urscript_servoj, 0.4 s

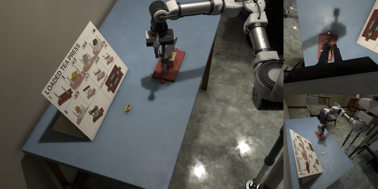R joints 63 105 -81 104 -73 95 -81, 714 -73 165, 0 0 -100, 83 56 -1, 17. Torso joints 567. Base. Camera 236 787 1127, 35 -51 -78, -86 -51 -6
servoj([1.0924, 1.8410, -1.4159, 1.8074, -1.2710, 1.6600, -1.4189])
rq_move(216)
set_torso([0.567])
set_base([0.000, 0.000, 0.0000])

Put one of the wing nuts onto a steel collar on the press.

servoj([1.1636, 1.8185, -1.4132, 1.8003, -1.2934, 1.6744, -1.5546])
rq_move(255)
